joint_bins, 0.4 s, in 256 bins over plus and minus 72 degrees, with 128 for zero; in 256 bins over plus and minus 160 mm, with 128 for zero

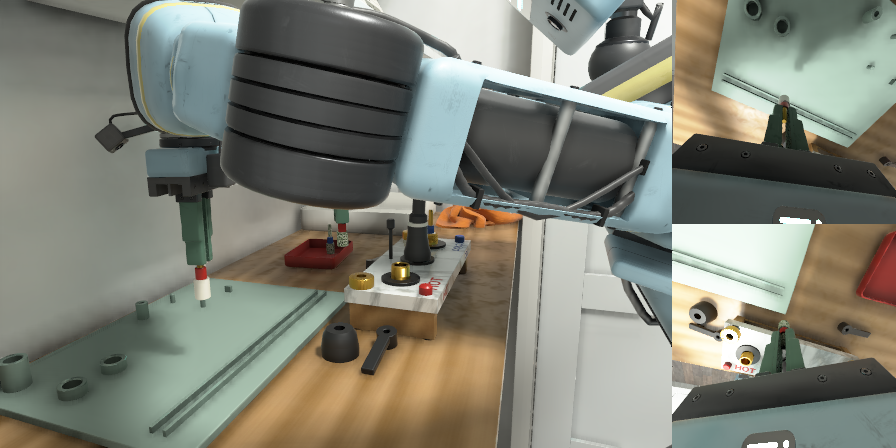R joints 136 1 -89 75 105 -95 40, 501 58 145, -1 -1 -100, 57 -82 0, 7. L joints 137 49 -93 88 -80 100 -123, 557 321 146, 0 1 -100, 31 -95 -1, 7. Torso joints 360. Base. Camera 179 714 287, 44 -87 -21, -89 -44 -3

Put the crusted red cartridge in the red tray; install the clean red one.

123 139 127 123 122 127 75 0 130 124 133 155 136 127 160 0 127 128 128 128
